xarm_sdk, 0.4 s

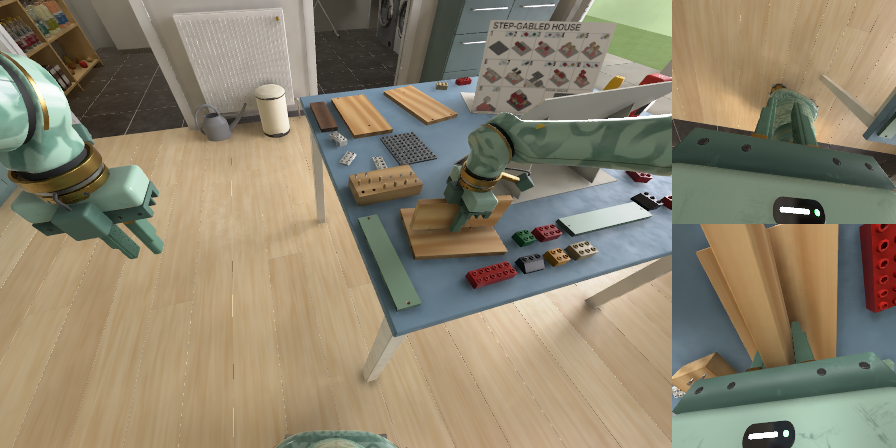R 567 -272 38, 1 0 -100, -100 -6 -1, 22. L 397 280 182, 1 0 -100, 26 -97 0, 22. Base. Head 0 50. Camera 186 1 483, 64 0 -77, 0 -100 0
right.set_servo_cartesian([567.1, -272.1, 37.7, -179.5, 0.0, -86.4])
right.set_gripper_position(167)
left.set_servo_cartesian([396.9, 280.1, 181.7, 179.7, -0.6, 14.8])
left.set_gripper_position(170)
base.move(0.0, 0.0, 0.0)
head.move(-0.1, 50.1)

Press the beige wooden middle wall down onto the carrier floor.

right.set_servo_cartesian([567.0, -270.8, 34.1, -179.7, 0.0, -86.4])
left.set_servo_cartesian([399.3, 279.3, 181.2, 179.8, -0.4, 14.8])
